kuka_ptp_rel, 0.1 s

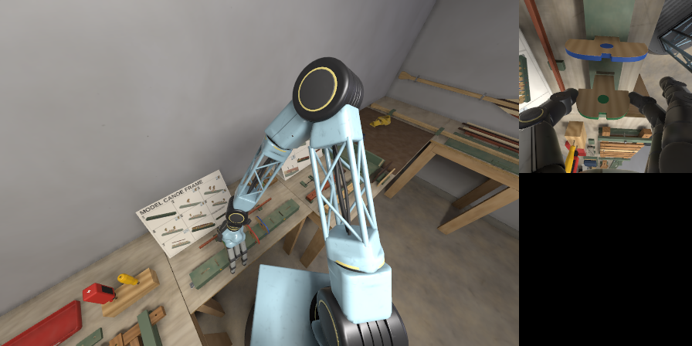R joints -14 42 41 137 -49 11 -131, 275 397 122, -21 22 -95, -70 -72 -1, 80, tips 0 -56 176, 30 95 176, 0 47 178, -30 95 176. Torso joints 652. Base. Camera 19 214 951, 66 9 -74, 13 -99 0

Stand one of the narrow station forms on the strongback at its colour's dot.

PTP_REL {A1 -0.11, A2 0.07, A3 -0.44, A4 0.17, A5 -0.30, A6 -0.41, A7 0.05}
GRIP(65.8)
